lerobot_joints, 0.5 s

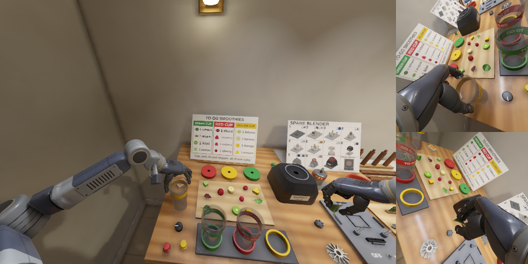R joints 83 64 -52 91 85 -96 -36, 423 -426 177, -1 0 -100, 82 57 -1, 17, tips 15 29 124, 24 60 125, 6 62 125, -10 41 63, -21 39 57. L joints 52 77 -78 102 85 -67 -9, 483 127 145, -1 0 -100, -58 82 0, 82, tips 15 1 125, 24 -95 127, 6 -99 126, -10 -40 66, -22 -39 59. Torso joints 607. Base. Camera 124 8 614, 86 8 -50, 9 -100 0
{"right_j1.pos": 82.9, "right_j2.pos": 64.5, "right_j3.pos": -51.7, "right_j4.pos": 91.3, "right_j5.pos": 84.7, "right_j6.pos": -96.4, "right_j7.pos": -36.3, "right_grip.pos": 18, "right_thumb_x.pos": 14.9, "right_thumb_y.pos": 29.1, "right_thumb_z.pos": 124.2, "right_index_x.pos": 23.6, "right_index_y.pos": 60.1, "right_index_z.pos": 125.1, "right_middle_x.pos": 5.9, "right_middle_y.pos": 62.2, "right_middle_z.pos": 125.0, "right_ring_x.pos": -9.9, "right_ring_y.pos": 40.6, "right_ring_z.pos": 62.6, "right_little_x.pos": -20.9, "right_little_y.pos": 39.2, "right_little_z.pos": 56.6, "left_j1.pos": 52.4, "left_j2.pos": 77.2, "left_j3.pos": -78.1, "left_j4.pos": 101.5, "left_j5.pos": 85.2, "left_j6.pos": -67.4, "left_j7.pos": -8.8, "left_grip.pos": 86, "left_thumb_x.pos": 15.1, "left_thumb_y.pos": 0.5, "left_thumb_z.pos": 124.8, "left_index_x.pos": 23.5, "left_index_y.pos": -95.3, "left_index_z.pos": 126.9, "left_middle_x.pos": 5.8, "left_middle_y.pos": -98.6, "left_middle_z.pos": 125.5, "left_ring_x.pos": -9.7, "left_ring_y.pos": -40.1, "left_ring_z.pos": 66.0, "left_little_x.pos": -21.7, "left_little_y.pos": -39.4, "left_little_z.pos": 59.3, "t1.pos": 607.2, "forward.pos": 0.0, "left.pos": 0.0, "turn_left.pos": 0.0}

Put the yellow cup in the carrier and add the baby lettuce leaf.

{"right_j1.pos": 83.0, "right_j2.pos": 64.4, "right_j3.pos": -51.7, "right_j4.pos": 91.3, "right_j5.pos": 84.6, "right_j6.pos": -96.3, "right_j7.pos": -36.3, "right_grip.pos": 15, "right_thumb_x.pos": 15.0, "right_thumb_y.pos": 31.2, "right_thumb_z.pos": 123.8, "right_index_x.pos": 23.4, "right_index_y.pos": 59.6, "right_index_z.pos": 124.9, "right_middle_x.pos": 6.0, "right_middle_y.pos": 61.1, "right_middle_z.pos": 124.6, "right_ring_x.pos": -10.1, "right_ring_y.pos": 40.4, "right_ring_z.pos": 63.0, "right_little_x.pos": -20.5, "right_little_y.pos": 39.1, "right_little_z.pos": 56.6, "left_j1.pos": 52.4, "left_j2.pos": 76.8, "left_j3.pos": -78.1, "left_j4.pos": 101.6, "left_j5.pos": 84.8, "left_j6.pos": -67.3, "left_j7.pos": -8.8, "left_grip.pos": 60, "left_thumb_x.pos": 16.1, "left_thumb_y.pos": -28.7, "left_thumb_z.pos": 123.1, "left_index_x.pos": 22.7, "left_index_y.pos": -84.5, "left_index_z.pos": 127.0, "left_middle_x.pos": 5.8, "left_middle_y.pos": -83.6, "left_middle_z.pos": 125.0, "left_ring_x.pos": -9.7, "left_ring_y.pos": -40.1, "left_ring_z.pos": 63.0, "left_little_x.pos": -20.7, "left_little_y.pos": -39.4, "left_little_z.pos": 56.3, "t1.pos": 608.0, "forward.pos": 0.0, "left.pos": 0.0, "turn_left.pos": 0.0}
